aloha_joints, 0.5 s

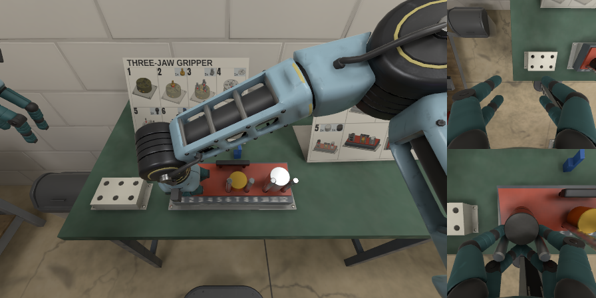R joints 117 -4 -109 105 -85 68 15, 366 92 128, 29 0 -96, 1 -100 0, 42, tips 19 -29 130, 19 29 131, -19 4 131, -19 -5 131. L joints 111 80 -83 103 -80 115 -65, 399 413 290, 0 0 -100, 0 -100 0, 61, tips 19 39 131, 19 -39 131, -19 -39 131, -19 39 131. Torso joints 738. Base. Head 0 50. Camera 130 3 554, 64 0 -77, 0 -100 0
[1.936, 1.401, -1.454, 1.796, -1.391, 2.016, -1.132, 0.55, 0.019, 0.039, 0.131, 0.019, -0.039, 0.131, -0.019, -0.039, 0.131, -0.019, 0.039, 0.131, 2.045, -0.072, -1.911, 1.824, -1.476, 1.186, 0.264, 0.38, 0.019, -0.029, 0.130, 0.019, 0.029, 0.131, -0.019, 0.004, 0.131, -0.019, -0.005, 0.131, 0.738, 0.000, 0.000, 0.000, 0.000, 0.872]

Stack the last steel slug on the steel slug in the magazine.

[1.936, 1.400, -1.455, 1.795, -1.392, 2.016, -1.132, 0.55, 0.019, 0.039, 0.131, 0.019, -0.039, 0.132, -0.019, -0.039, 0.131, -0.019, 0.038, 0.131, 2.042, -0.073, -1.913, 1.822, -1.476, 1.185, 0.262, 0.46, 0.019, -0.034, 0.130, 0.019, 0.035, 0.131, -0.019, 0.011, 0.130, -0.019, -0.011, 0.130, 0.738, 0.000, 0.000, 0.000, -0.001, 0.871]
